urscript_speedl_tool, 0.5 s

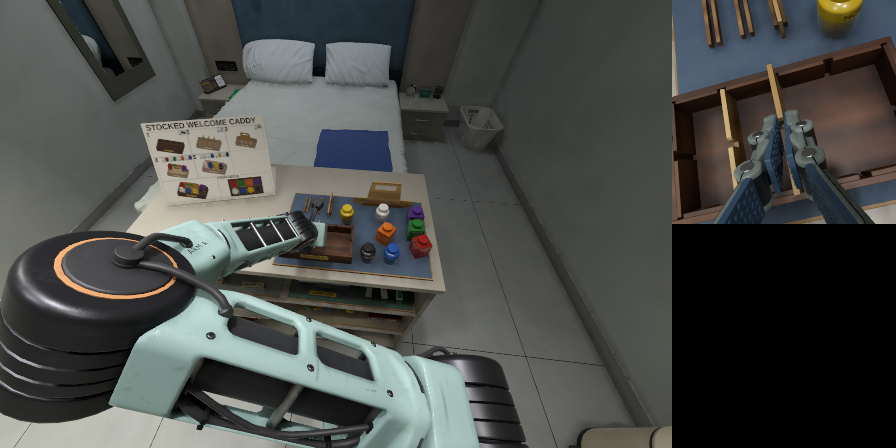R -63 627 480, 7 81 58, 99 0 -12, 4. Base. Camera 1479, 0 76 64, 100 0 0

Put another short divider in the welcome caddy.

speedl(in_tool([-0.014, 0.000, 0.020, 0.00, 0.00, 0.00]), a=5)
rq_move(255)
set_base([0.000, 0.000, 0.000])
